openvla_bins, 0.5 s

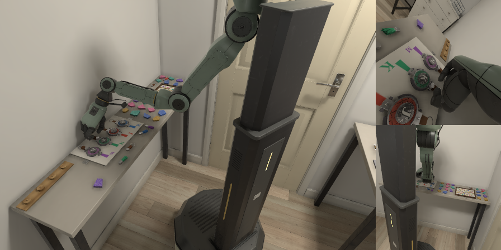R -458 51 1158, -25 71 66, -42 54 -73, 11, tips 22 35 129, 23 78 131, 8 52 89, -13 49 79. Base. Camera 787, 3 -80 -60

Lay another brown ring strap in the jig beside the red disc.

177 129 121 120 202 189 25 128 128 128 128 128 128 128 128 128 128 128 128 128 128 128
